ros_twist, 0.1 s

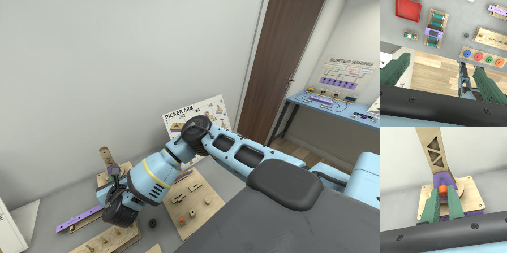R 571 -9 100, 95 -2 -32, -2 -100 0, 14. L 374 400 418, 0 0 -100, 0 -100 0, 110. Base. Head -37 35. Camera 117 -53 578, 66 -49 -57, -60 -80 0

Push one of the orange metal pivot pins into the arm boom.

right_twist: {linear: {x: 0.009, y: -0.002, z: 0.002}, angular: {x: 0.00, y: 0.00, z: 0.00}}
right_gripper: {position: 0.000}
left_twist: {linear: {x: 0.000, y: 0.000, z: 0.000}, angular: {x: 0.00, y: 0.00, z: 0.00}}
left_gripper: {position: 0.110}
cmd_vel: {linear: {x: 0.000, y: 0.000}, angular: {z: 0.00}}
head: {pan: 0.00, tilt: 0.00}
